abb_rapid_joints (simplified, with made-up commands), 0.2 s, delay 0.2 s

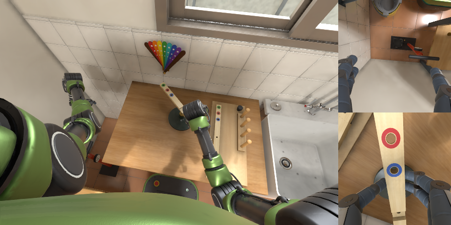R joints -30 1 106 -34 -90 -108, 472 -54 126, 4 11 -99, -71 71 6, 25, tips 0 -20 144, 12 22 146, -12 23 147. L joints 41 33 50 -27 -113 -45, 442 594 63, 0 0 -100, -100 0 0, 126, tips 0 75 145, 12 -74 147, -12 -74 147. Torso joints 741. Camera 97 15 908, 46 9 -88, 19 -98 0
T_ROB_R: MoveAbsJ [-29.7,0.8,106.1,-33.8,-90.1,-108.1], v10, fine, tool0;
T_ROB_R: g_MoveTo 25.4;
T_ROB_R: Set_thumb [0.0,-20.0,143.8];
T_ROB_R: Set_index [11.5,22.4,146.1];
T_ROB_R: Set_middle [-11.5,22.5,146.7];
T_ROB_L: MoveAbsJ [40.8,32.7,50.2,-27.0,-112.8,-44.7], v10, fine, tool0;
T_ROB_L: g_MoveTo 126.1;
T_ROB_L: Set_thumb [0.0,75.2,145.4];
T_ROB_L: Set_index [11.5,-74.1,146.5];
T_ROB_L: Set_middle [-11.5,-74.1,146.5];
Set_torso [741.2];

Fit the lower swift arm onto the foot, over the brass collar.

T_ROB_R: MoveAbsJ [-29.8,0.8,106.1,-33.5,-90.0,-107.8], v10, fine, tool0;
T_ROB_R: g_MoveTo 10.8;
T_ROB_R: Set_thumb [0.0,7.3,130.3];
T_ROB_R: Set_index [11.5,-3.5,136.2];
T_ROB_R: Set_middle [-11.5,-4.4,135.4];
